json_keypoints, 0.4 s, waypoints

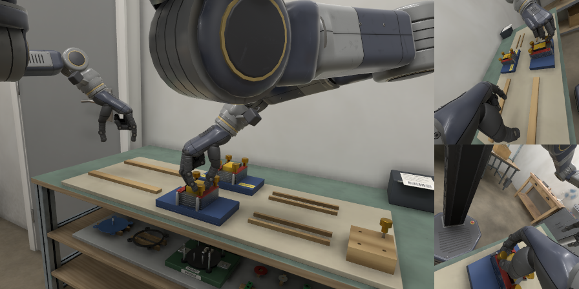R 366 -26 91, 0 0 -100, -61 79 0, 10, tips 13 32 124, 23 58 126, 10 57 125, -10 43 56, -22 42 51. L 436 300 144, 0 -1 -100, -64 77 0, 46, tips 15 -5 125, 15 -88 126, 7 -43 74, -10 -40 66, -22 -39 60. Base. Camera -157 -336 329, 86 45 -23, 47 -88 4
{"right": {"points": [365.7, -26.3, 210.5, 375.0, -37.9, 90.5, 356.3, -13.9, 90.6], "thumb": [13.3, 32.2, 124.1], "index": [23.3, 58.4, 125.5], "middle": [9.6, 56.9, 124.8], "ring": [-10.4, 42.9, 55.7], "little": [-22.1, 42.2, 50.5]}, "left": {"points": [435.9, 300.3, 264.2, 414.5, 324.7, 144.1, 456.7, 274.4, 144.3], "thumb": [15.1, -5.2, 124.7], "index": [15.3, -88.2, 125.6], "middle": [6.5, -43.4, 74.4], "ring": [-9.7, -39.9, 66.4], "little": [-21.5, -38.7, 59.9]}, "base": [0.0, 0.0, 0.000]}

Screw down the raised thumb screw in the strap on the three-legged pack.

{"right": {"points": [363.4, -28.9, 210.1, 369.5, -36.5, 90.1, 357.2, -20.7, 90.1], "thumb": [17.6, 40.0, 122.2], "index": [22.9, 54.6, 123.7], "middle": [7.5, 53.5, 122.8], "ring": [-10.6, 43.2, 55.7], "little": [-21.7, 42.2, 50.4]}, "left": {"points": [435.6, 300.3, 264.3, 414.3, 324.4, 144.2, 456.3, 274.4, 144.5], "thumb": [15.0, -5.2, 124.7], "index": [15.3, -88.4, 125.6], "middle": [6.5, -43.5, 73.9], "ring": [-9.8, -40.4, 65.6], "little": [-21.4, -38.7, 59.9]}, "base": [0.1, 0.0, 0.000]}
